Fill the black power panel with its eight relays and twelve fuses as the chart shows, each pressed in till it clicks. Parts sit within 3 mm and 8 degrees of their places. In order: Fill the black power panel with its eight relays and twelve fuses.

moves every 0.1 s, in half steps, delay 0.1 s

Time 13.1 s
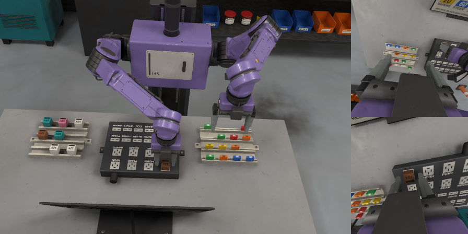C548 R503740412500600500400500501046e446681473 L553697416500600500400500503094e585657492

R412492516e414480518
R390498520500500500500e396482524
R376500523e389484530
R373500527e389490536
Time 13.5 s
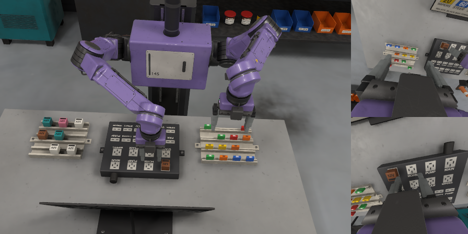C548 R488738415500600500400500501046e433678476 L553697416500600500400500503094e585657492

R371500527e393496542
R373500527e399502546
R373500527e405506550
R373500527e409510554
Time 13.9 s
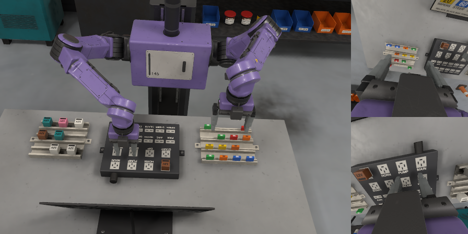C548 R466738419500600499400500501046e414677483 L553697416500600500400500503094e585657492

R371500527e413516556
R371500527e419520558
R370500525e425524560
R372502525e431528559
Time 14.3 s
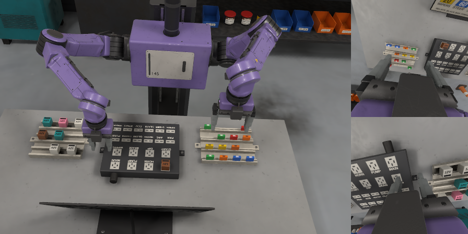C548 R444738424500600499400500501046e398679492 L553697416500600500400500503094e585657492

R374506525e437532557
R386512522
R404520520
R432528513
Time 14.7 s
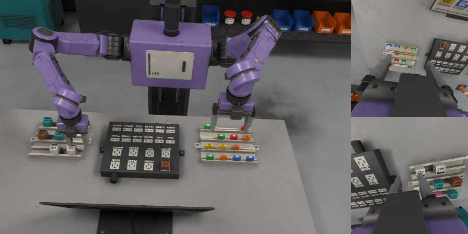C548 R423739428501600499400501501046e387685503 L553697416500600500400500503094e585657492

R462532507
R486528502
R498518500
hold
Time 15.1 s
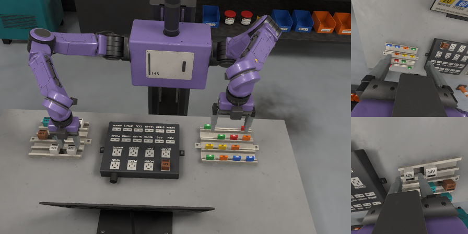C548 R417744429500600500400500501046e383688506 L553697416500600500400500503094e585657492

hold
hold
R500514500
R500526500
R500534502
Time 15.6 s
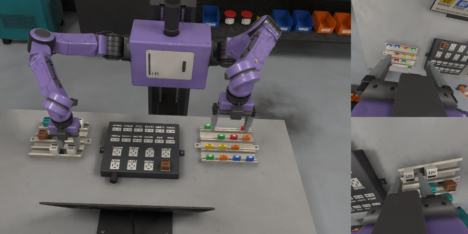C548 R417745429500600500400500501046e383689506 L553697416500600500400500503094e585657492

R500530500
R500520500
hold
hold
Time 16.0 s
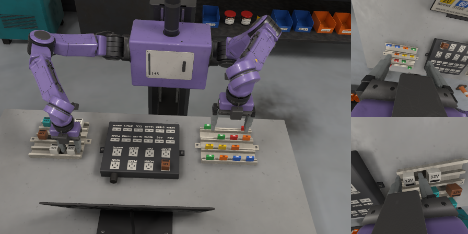C548 R417750429500600500400500501046e383690506 L553697416500600500400500503094e585657492

hold
R500498500500500500460
R500498500500500500460
R500498500500500500460
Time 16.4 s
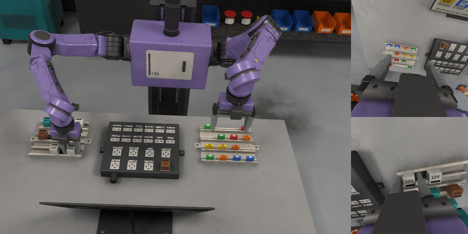C548 R417751429500600500400500501028e383690506 L553697416500600500400500503094e585657492

hold
R500496500
R500476500e500498502
R502454500e502492502
R506432500
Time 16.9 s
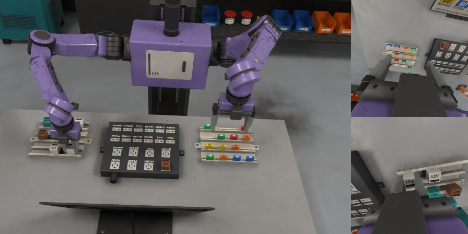C548 R417749429500600500400500501028e383690506 L553697416500600500400500503094e585657492

R516426498
R546434491
R578450482
R607472474e555462449
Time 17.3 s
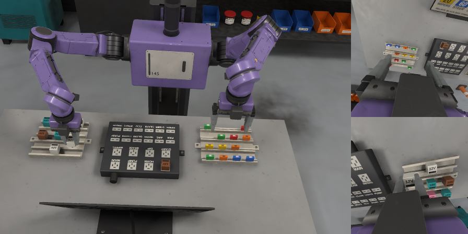C548 R421737429500600500400500501028e385686505 L553697416500600500400500503094e585657492

R623486469e565468439
R629498469e571474436
R631500469e577476438
R631500471e583480440
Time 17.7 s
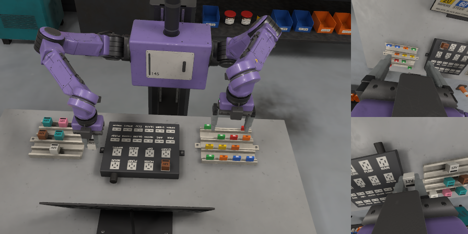C548 R442734423499600501400499501028e396679495 L553697416500600500400500503094e585657492

R633500469e589484442
R633500469e595490444
R631500469e599496448
R627504471e601502452
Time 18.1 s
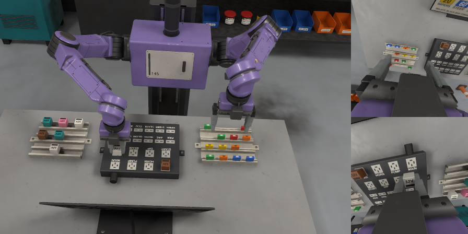C548 R464734418499600501400499501028e411676485 L553697416500600500400500503094e585657492

R621508471e599508458
R604518476e585514466
R580528480e565520473
R546534487
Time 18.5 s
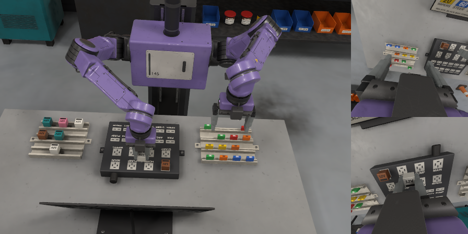C548 R485736413499600501400499501028e428677477 L553697416500600500400500503094e585657492

R520534494
R504524498
hold
hold
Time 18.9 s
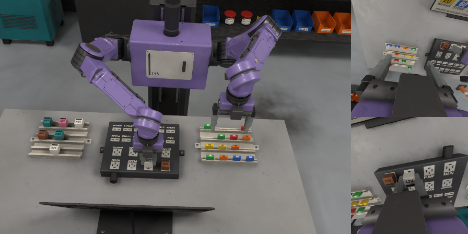C548 R489741412500600500400500501028e433680475 L553697416500600500400500503094e585657492

hold
R498504500
R498510500
R498516500
R500516500
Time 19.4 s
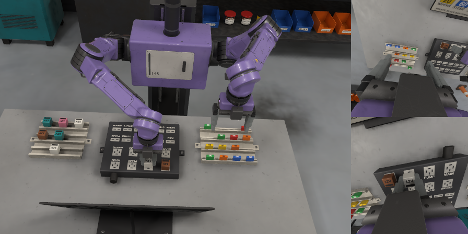C548 R489742412500600500400500501028e433680474 L553697416500600500400500503094e585657492

R500512502
hold
hold
hold
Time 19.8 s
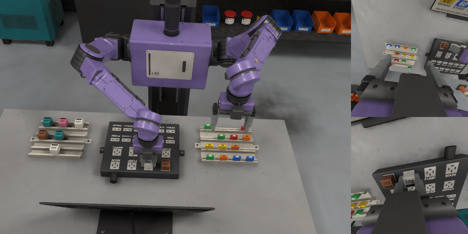C548 R489744412500600500400500501028e433680474 L553697416500600500400500503094e585657492

R500518500
R500530500
R500530500
hold
R500508500
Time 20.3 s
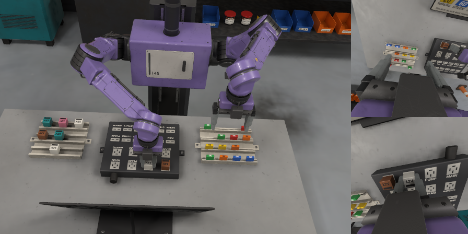C548 R489746412500600499400500501028e433681474 L553697417500600500400500503094e585657492

R500500500
R500498500
hold
hold
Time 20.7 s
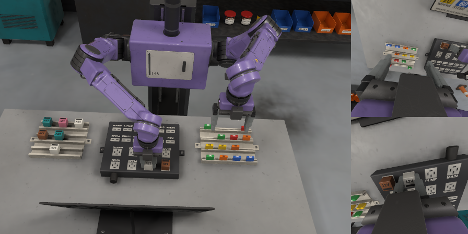C548 R489746412500600500400500501028e433681474 L553697416500600500400500503094e585657492

hold
hold
R500498500500500500518
hold
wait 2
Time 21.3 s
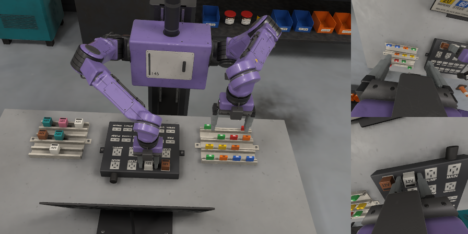C548 R489746412500600500400500501046e433681474 L553697416500600500400500503094e585657492

R500488500
R500464500e500492504
R488452504
R470458513
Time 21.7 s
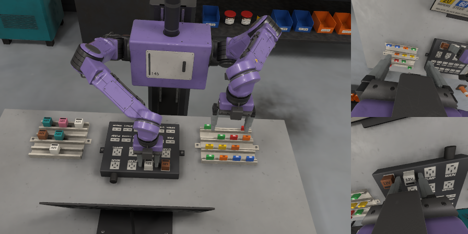C548 R489742412500600500400500501046e433680474 L553697416500600500400500503094e585657492

R440478521
R413492534
R389498540e397490544
R377500547e387498552
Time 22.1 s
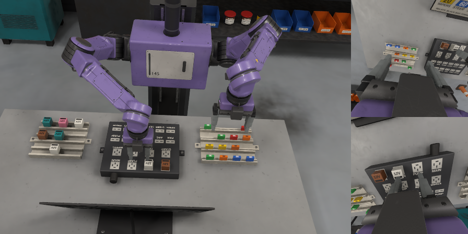C548 R478738416500600500400500501046e425677478 L553697416500600500400500503094e585657492

R373500549e387506558
R371500549e393508564
R371500549e399514570
R371500551e406522574
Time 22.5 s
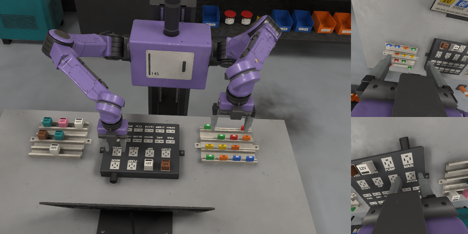C548 R456738424500600499400500501046e405677488 L553697416500600500400500503094e585657492

R369500551e412528578
R369500549e418536580
R369502549e424542582
R371502549e432548581
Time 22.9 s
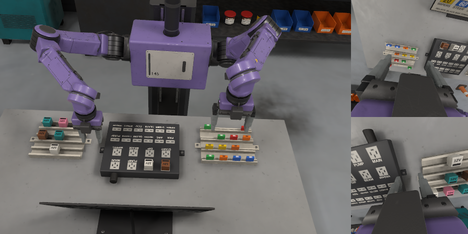C548 R434738433501600499400501501046e389681502 L553697416500600500400500503094e585657492

R373502549e440552581
R375504549e448560577
R385510544
R403520536
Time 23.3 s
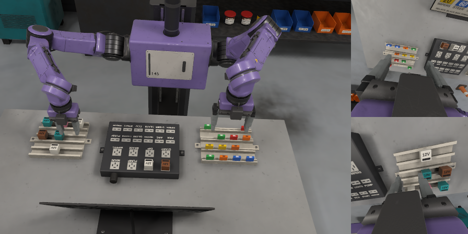C548 R412738441501600499400501501046e378690516 L553697416500600500400500503094e585657492

R431528525
R462534513
R486530504
hold
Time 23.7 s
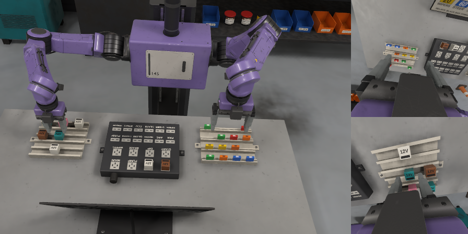C548 R401743446501600500400501501046e374699524 L553697416500600500400500503094e585657492

hold
hold
hold
R500514502
R500528500
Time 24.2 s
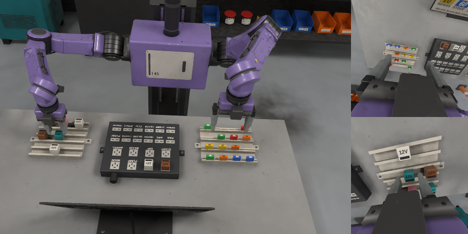C548 R401745446500600500400500501046e373700524 L553697416500600500400500503094e585657492

R500536500
R500530500
R500520500
hold
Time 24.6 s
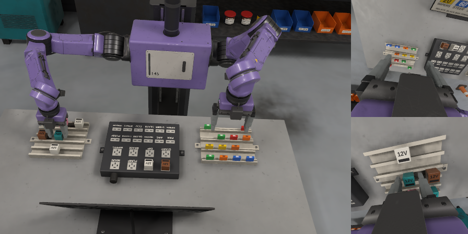C548 R401750445500600500400500501046e373701524 L553697416500600500400500503094e585657492

hold
hold
R500498500500500500460
R500498500500500500460
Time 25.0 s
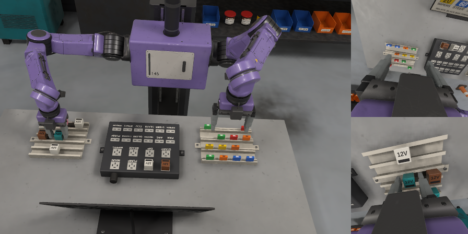C548 R401751446500600500400500501040e373701524 L553697416500600500400500503094e585657492

R500498500500500500472
hold
R500496502
R500476502
R502454500
R506432498
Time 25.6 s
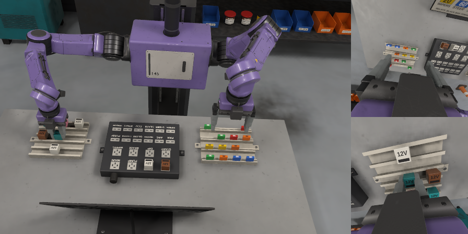C548 R401750446500600500400500501028e373701525 L553697416500600500400500503094e585657492

R514426494
R540434483
R567450469
R593470456e537440439
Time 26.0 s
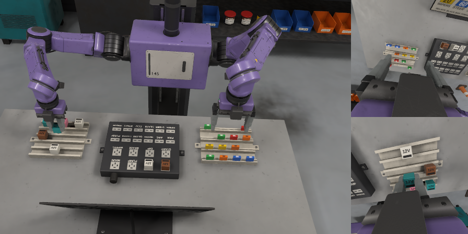C548 R403738445500600500400500501028e375696522 L553697416500600500400500503094e585657492

R607486450e545446431
R615496450e550452427
R615500450e558454427
R615500448e564460427
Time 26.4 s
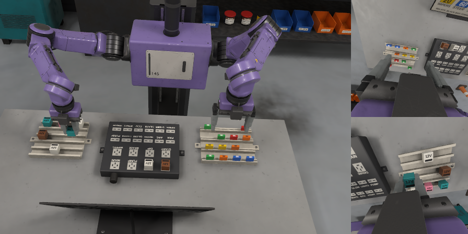C548 R420734437499600501400499501028e382685511 L553697416500600500400500503094e585657492

R615502448e570466426
R617500447e574472426
R617500447e580476428
R617500447e585482432
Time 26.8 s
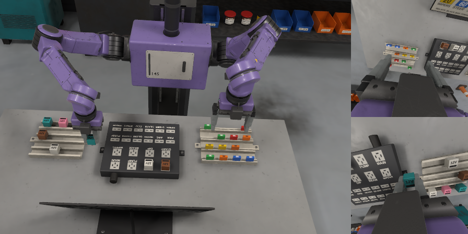C548 R440734428499600501400499501028e395678497 L553697416500600500400500503094e585657492

R615502448e589490436
R613504450e591498440
R605508452e589504446
R589518460e577510454
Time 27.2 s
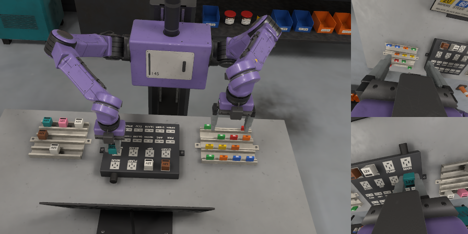C548 R460734418499600501400499501028e410676485 L553697416500600500400500503094e585657492

R569526469e559516465
R542534481
R518534492
R502524496
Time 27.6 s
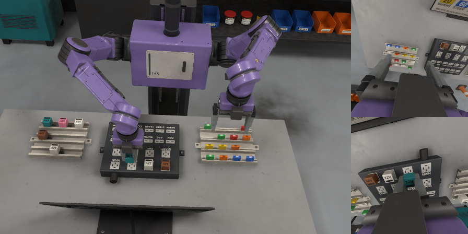C548 R473738413500600501400500501028e422678478 L553697416500600500400500503094e585657492

hold
hold
R500500500
hold
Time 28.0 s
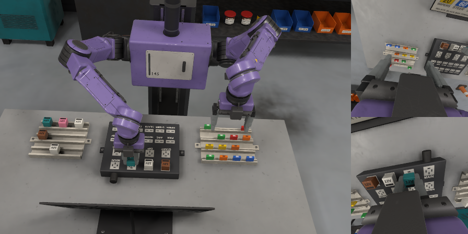C548 R474741412500600500400500501028e422679478 L553697416500600500400500503094e585657492

hold
R500504500
R500510500
R500520500
R500526500
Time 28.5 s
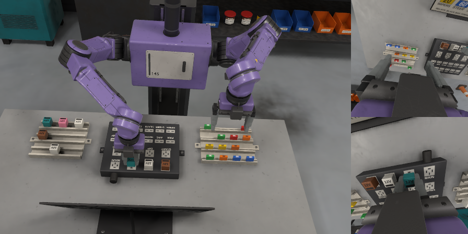C548 R474742412500600500400500501028e422679478 L553697416500600500400500503094e585657492

R500530500
R500530502
R500526502
hold
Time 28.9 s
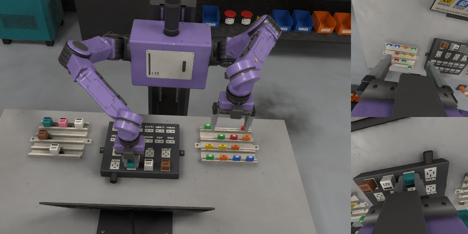C548 R474745412500600499400500501028e422680477 L553697417500600500400500503094e585657492

R500508500
R500500500
R500498500
hold
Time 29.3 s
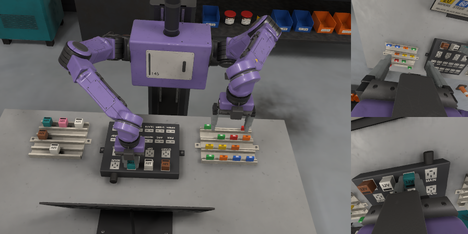C548 R474746412500600500400500501028e422680477 L553697416500600500400500503094e585657492

hold
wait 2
R500498502498500500518
hold
hold
